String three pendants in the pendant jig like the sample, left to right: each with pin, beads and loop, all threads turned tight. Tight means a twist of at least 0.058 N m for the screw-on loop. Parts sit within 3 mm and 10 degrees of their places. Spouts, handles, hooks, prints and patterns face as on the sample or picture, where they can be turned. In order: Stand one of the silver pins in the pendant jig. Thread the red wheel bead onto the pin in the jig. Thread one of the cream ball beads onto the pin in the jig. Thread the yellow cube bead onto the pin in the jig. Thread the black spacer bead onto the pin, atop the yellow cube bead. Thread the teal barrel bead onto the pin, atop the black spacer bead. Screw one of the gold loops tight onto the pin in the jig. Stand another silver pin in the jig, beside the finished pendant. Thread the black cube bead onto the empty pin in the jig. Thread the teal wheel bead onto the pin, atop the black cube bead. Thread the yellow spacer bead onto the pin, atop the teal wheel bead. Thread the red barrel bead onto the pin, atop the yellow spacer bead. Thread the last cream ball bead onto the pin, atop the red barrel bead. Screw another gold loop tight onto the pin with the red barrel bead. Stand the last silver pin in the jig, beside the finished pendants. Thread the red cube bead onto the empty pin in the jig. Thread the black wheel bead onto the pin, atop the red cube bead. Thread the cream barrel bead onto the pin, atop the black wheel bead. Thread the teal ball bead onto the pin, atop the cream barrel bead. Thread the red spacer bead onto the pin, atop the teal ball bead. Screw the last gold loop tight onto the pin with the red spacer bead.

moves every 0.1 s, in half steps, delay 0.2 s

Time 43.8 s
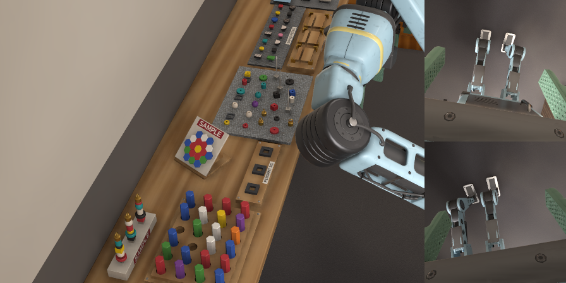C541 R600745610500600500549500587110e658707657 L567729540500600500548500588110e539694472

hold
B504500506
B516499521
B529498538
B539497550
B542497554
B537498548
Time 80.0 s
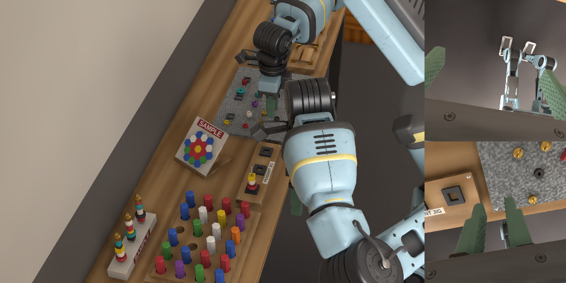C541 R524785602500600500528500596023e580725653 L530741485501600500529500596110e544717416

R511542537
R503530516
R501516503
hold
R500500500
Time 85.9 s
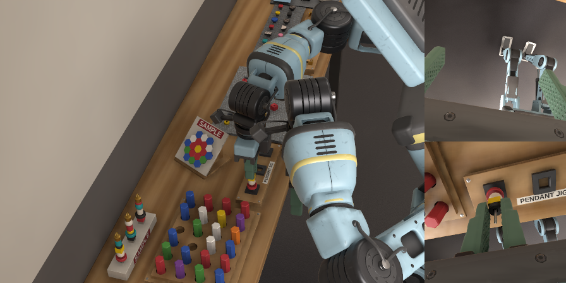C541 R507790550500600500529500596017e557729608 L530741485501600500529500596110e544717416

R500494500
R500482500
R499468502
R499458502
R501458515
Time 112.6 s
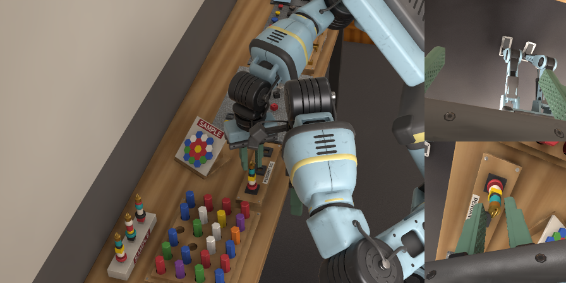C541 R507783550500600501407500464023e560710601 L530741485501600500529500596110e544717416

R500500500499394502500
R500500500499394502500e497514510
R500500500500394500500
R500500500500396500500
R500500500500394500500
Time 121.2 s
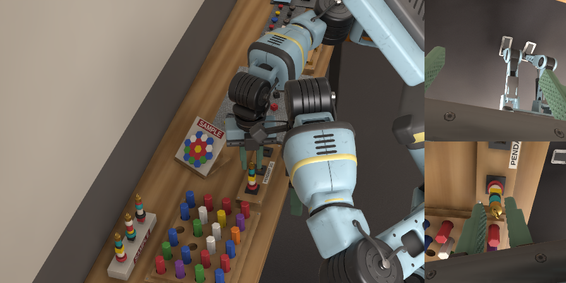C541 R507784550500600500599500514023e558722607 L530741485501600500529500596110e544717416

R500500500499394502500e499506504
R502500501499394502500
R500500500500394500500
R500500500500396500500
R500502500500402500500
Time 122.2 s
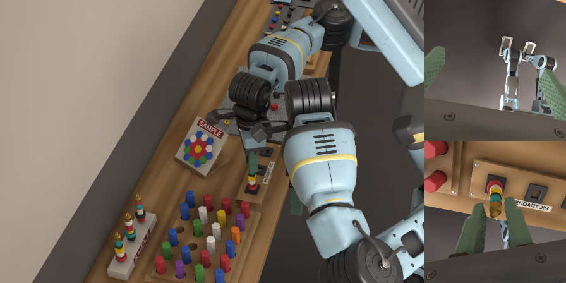C541 R507784550500600500485500599023e557727608 L530741485501600500529500596110e544717416

hold
hold
hold
R500500500500508500500
R500500500500546500500e501488498
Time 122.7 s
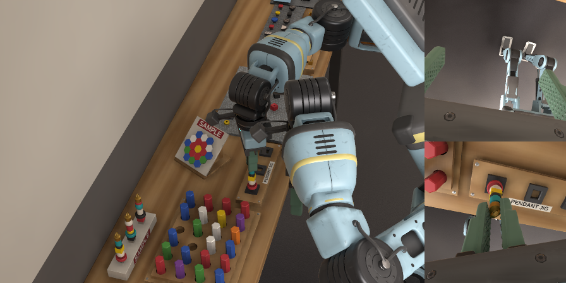C541 R507784550500600500485500599013e557727608 L530741485501600500529500596110e544717416

R500500500500584500500
R500500500500602500500
R499500502500606500500
R499500502501606498500
R500500500501604498500
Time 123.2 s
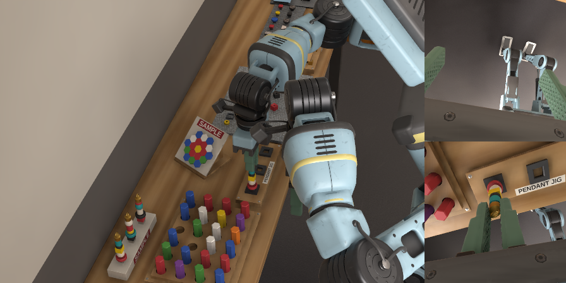C541 R507784550500600500547500588013e557725608 L530741485501600500529500596110e544717416

R500500500502604501500
R502500501502606501500e501486496
R500500500500606500500
R500500500500604500500
R500500500501604498500
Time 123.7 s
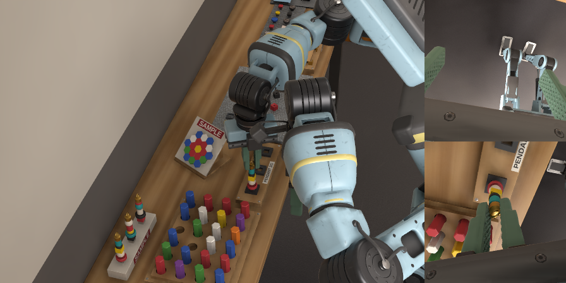C541 R507784550500600500600500508013e558723607 L530741485501600500529500596110e544717416

R500500500501606498500e502482492
R502500501500606500500
R502500501502604501500
R500500500501604498500
R500500500501606498500
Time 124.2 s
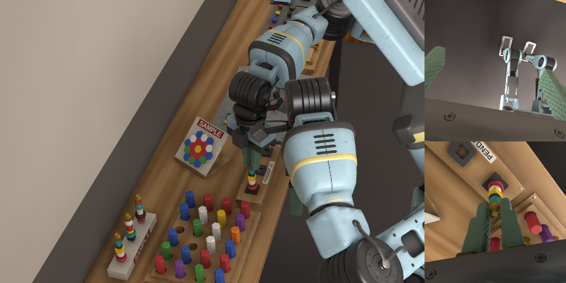C541 R507784550500600500561500421013e558719607 L530741485501600500529500596110e544717416

R500500500500604500500
R500500500500606500500
R500500500501606498500e504482489
R501500498501606498500
R501500498502604501500
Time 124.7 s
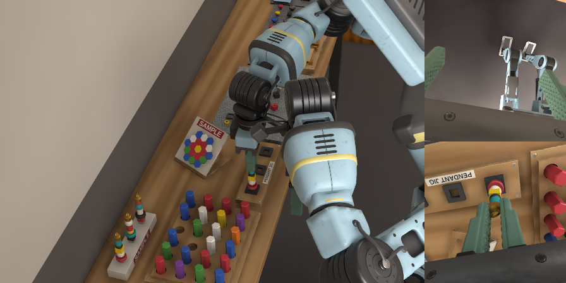C541 R507784550500600500465500406013e559716605 L530741485501600500529500596110e544717416

R500500500502606501500
R500500500500606500500
R498500499500606500500
R500500500500604500500e507478485
R500500500500598500500
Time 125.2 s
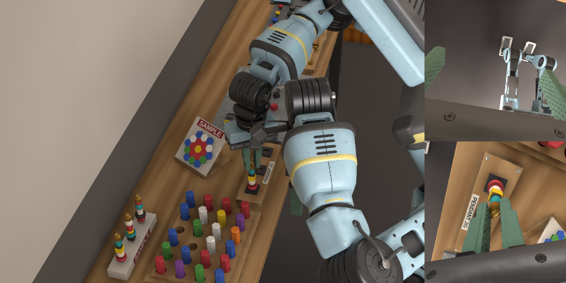C541 R508784550500600500402500479013e560711602 L530741485501600500529500596110e544717416

R500500500500562500500
hold
hold
hold
R500500500500500500510
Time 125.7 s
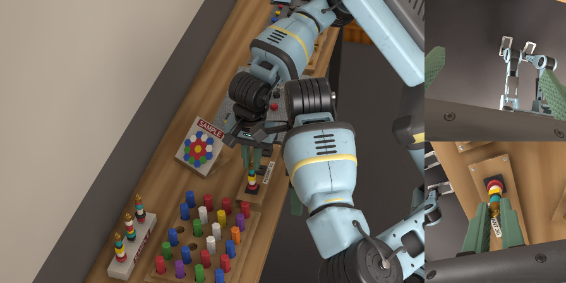C541 R508784550500600500407500536013e561707599 L530741485501600500529500596110e544717416

hold
hold
hold
R500500500500476500500
R500500500500432500500
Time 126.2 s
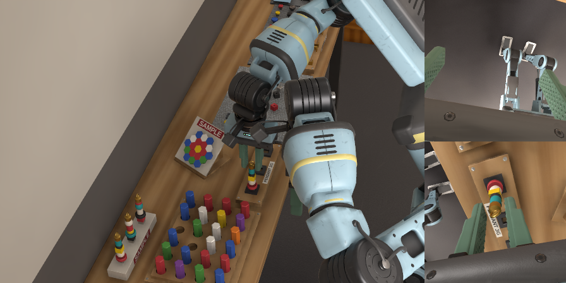C541 R507784550500600500407500536023e561707599 L530741485501600500529500596110e544717416

R498500499500402500500
R499500502500392500500
R500502500498392499500
R500500500498394499500
R500500500499392502500e498510508
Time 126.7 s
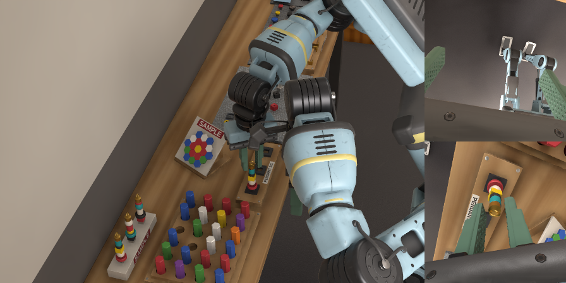C541 R507784550500600501407500462023e560711602 L530741485501600500529500596110e544717416

R500500500499390502500
R500500500500392500500
R500500500500394500500
R500500500500392500500
R500500500500392500500
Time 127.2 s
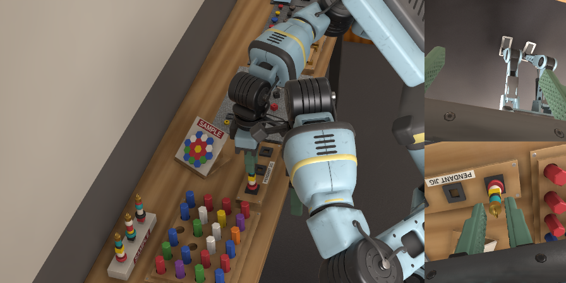C541 R507784550500600500485500401023e559715604 L530741485501600500529500596110e544717416

R500500500498392499500
R500500500497394501500
R500502500499392502500e499506504
R500500500500392500500
R500498500500392500500
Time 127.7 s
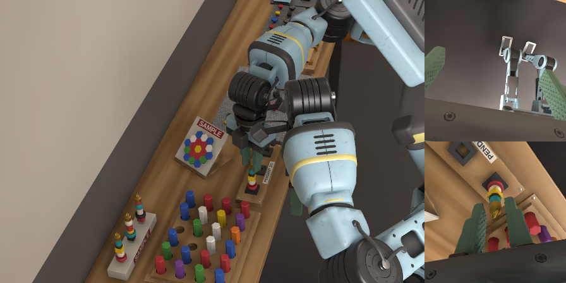C541 R507784550500600500577500436023e558720607 L530741485501600500529500596110e544717416

R500502500500392500500
R500502500500394500500
R500500500500392500500
R502500501498392499500
R500500500498392499500
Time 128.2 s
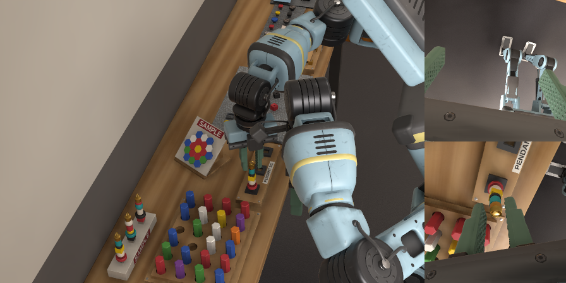C541 R507784550500600501595500532023e557723607 L530741485501600500529500596110e544717416

R500500500500394500500e501504503
R500500500499392502500
R500500500499390502500
R500500500500392500500
R500500500500394500500
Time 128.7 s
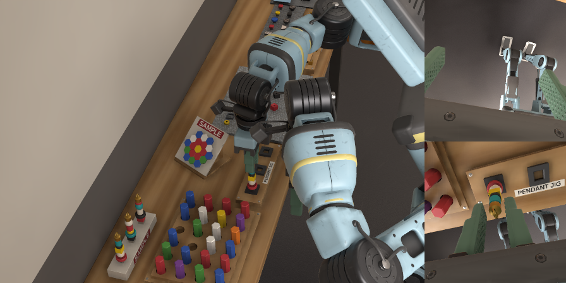C541 R507784550500600500521500598023e557726608 L530741485501600500529500596110e544717416

R500500500500392500500
R500500500500416500500
R500500500500462500500
R500500500500490500500
hold
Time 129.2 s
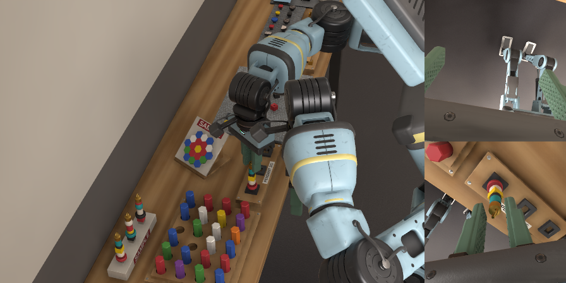C541 R507784550500600500438500579023e557729608 L530741485501600500529500596110e544717416

hold
R500500500500500500477
hold
hold
hold
R500500500500526500500
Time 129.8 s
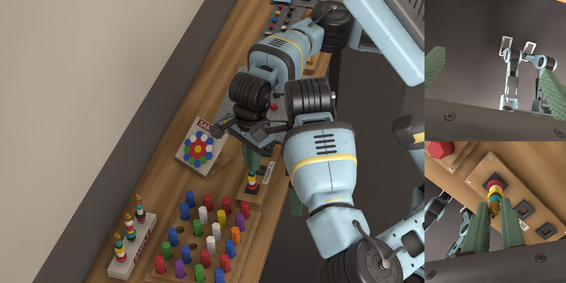C541 R507784550500600500437500577013e557729608 L530741485501600500529500596110e544717416

R500500500500570500500e501486498
R500500500500598500500
R500500500500608500500
R500500500500608500500
R500500500501608498500
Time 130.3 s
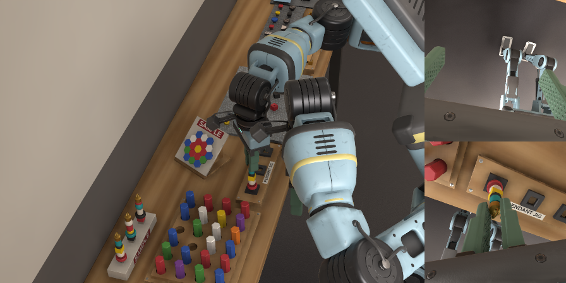C541 R507784550500600500477500597013e557727608 L530741485501600500529500596110e544717416

R500500500501610498500
R500500500500610500500
R500500500502610501500
R500500500501610498500e502486494
R500500500501608498500
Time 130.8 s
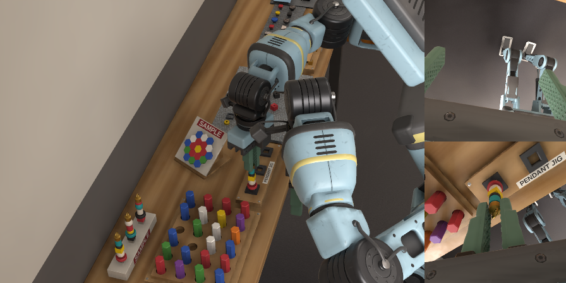C541 R507784550500600500572500570013e557725608 L530741485501600500529500596110e544717416

R500500500500608500500
R500500500502610501500
R500500500501610498500
R500500500501610498500
R500500500500608500500e503484497
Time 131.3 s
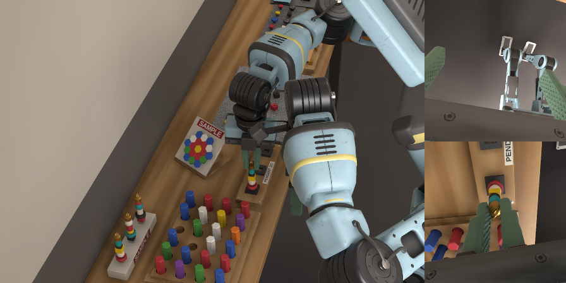C541 R507784550500600500596500473013e558722607 L530741485501600500529500596110e544717416

R500500500500608500500
R500500500500610500500
R500500500501610498500
R500500500501610498500e503482490
R500500500502608501500
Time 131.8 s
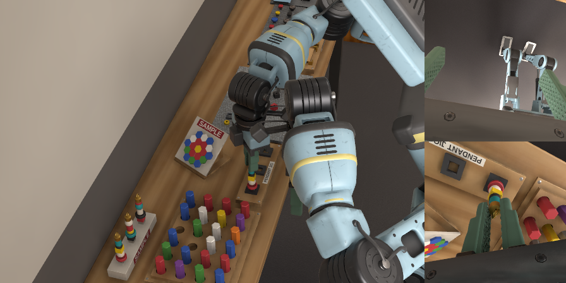C541 R507784550500600500525500403013e558718606 L530741485501600500529500596110e544717416

R500500500502610501500
R500500500500610500500
R500500500500610500500
R500500500500584500500
R500500500500540500500
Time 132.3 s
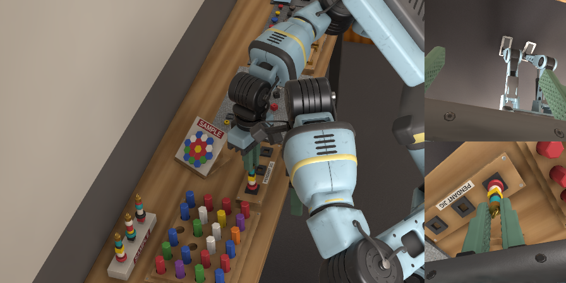C541 R507784550500600500429500430013e559714604 L530741485501600500529500596110e544717416

hold
hold
R500500500500502500510
R500500500500502500508
hold
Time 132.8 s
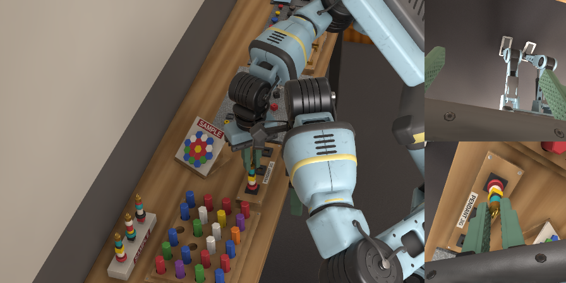C541 R507784550500600500408500461013e560712603 L530741485501600500529500596110e544717416

hold
R500498500
R500488500
R499472502
R500452506500496500500e511472504
R503438518500492500500
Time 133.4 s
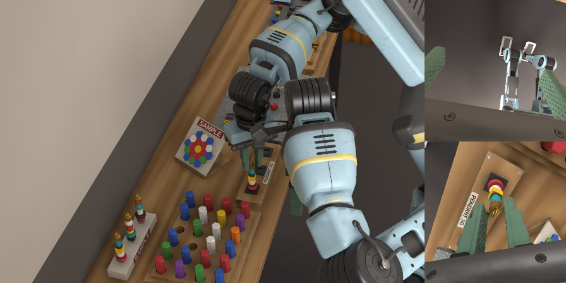C541 R507783550500600500408500462021e560711603 L530741485501600500529500596110e544717416

R508442540500480500500
R514456566500466500500
R516470579500450500500
R515484583500434500500
R515492583500422500500
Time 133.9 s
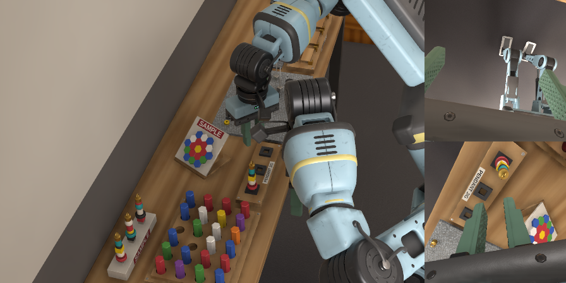C541 R509769559500600500415500448021e564704611 L530741485501600500529500596110e544717416

R517498583500414500500
R517502585500410500500
R518504588500408500500e531514567
R517504585500408500500
R517504583500410500500
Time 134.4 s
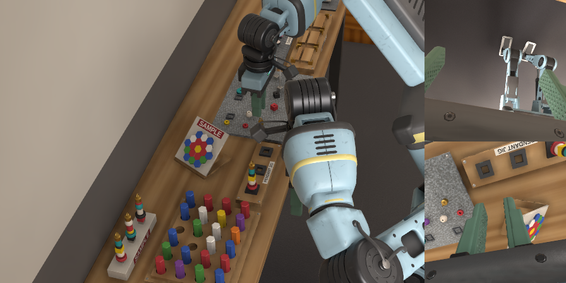C541 R514767582499600500473500404021e571707632 L530741485501600500529499596110e544717416

R517506585502410501500
R517504585502410501500
R518504586500408500500e542520552
R517504585500408500500e540516545
R517504585500408500500e541520543
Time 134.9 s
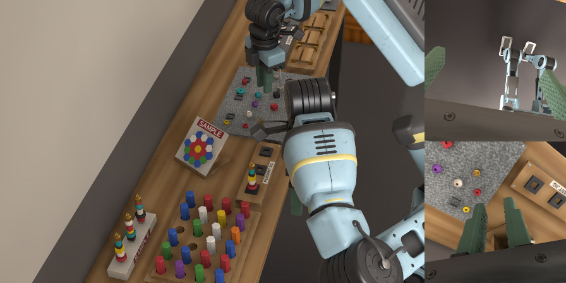C541 R519768606499600500555500417021e582712649 L530741485501600500529500596110e544717416

R517504583500408500500e540518538
R517506583500408500500
R517506585502408501500
R517508585502408501500
R517510585500410500500
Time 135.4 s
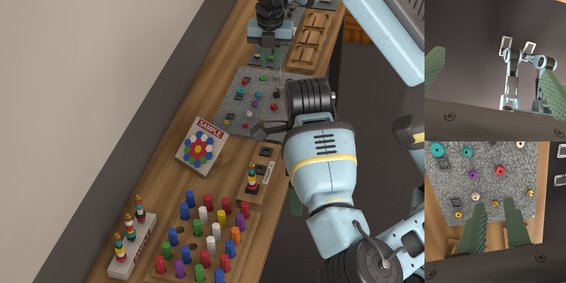C541 R524769629500600499599500489021e593718661 L530741485501600500529500596110e544717416

R515516583500418500500
R516522581500428500500e530512518
R516532573500442500500
R513538563502458501500
R508540540502476501500
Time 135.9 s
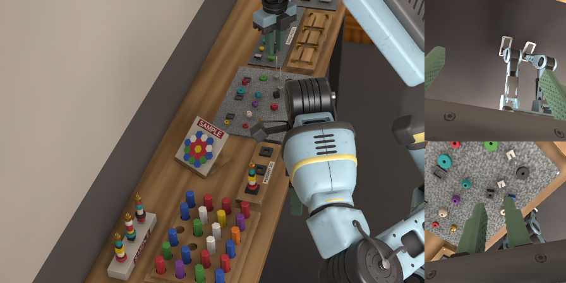C541 R529773653500600499577500563021e603723668 L530741485501600500529500596110e544717416

R503530518500490500500
R501516504
hold
hold
hold
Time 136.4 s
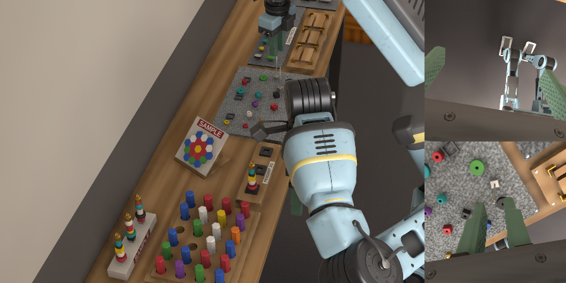C541 R531782662500600499562500578021e606727670 L530741485501600500529500596110e544717416

R501510498
R501522498
R500540500
R498552499
R500554500500498500500
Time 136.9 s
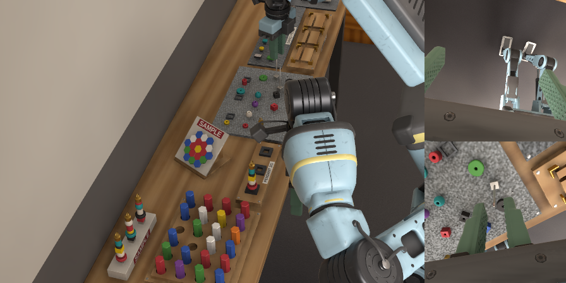C541 R531785662500600500562500578021e606728671 L530741485501600500529500596110e544717416

R500548500
R500532500
R500516500
R498506499
R500502500
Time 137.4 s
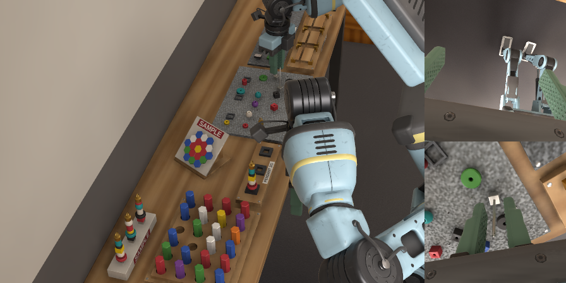C541 R531797662500600500562500579021e606734671 L530741485501600500529500596110e544717416

hold
R500500500500500500479
hold
hold
hold
